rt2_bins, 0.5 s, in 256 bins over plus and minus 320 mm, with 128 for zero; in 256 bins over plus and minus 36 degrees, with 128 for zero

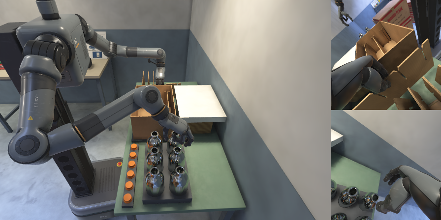R 478 -403 325, -1 0 -100, 90 -44 0, 62, tips 17 8 123, 27 86 125, 6 86 124, -13 40 67. L 532 303 171, 2 8 -100, 20 98 8, 0, tips 17 -39 123, 24 -54 124, 6 -52 124, -13 -40 64. Base. Camera 333 -850 832, 17 77 -61, 98 -21 1

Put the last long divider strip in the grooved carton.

0 128 128 128 128 128 128 91 128 128 128 128 128 128 128 128 128 128 128 128 128 128 170 113 131 128 255 128 128 128 128 128 128 128 128 128 128 128 126 128 128 128
